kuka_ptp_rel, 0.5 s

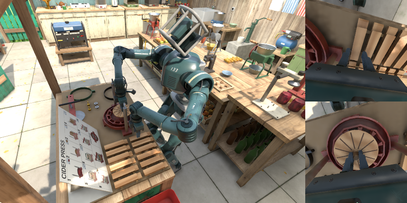R joints 97 21 -105 98 -85 77 -104, 433 -42 105, -1 0 -100, 0 100 0, 17. L joints 86 46 -98 113 -97 80 -112, 408 170 72, 0 0 -100, 1 100 0, 36. Torso joints 377. Base. Camera 621 760 846, -36 -68 -64, -90 43 5

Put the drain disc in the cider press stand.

R: PTP_REL {A1 -1.43, A2 -1.64, A3 -0.28, A4 -3.53, A5 -0.83, A6 -0.92, A7 -1.61}
R: GRIP(0.0)
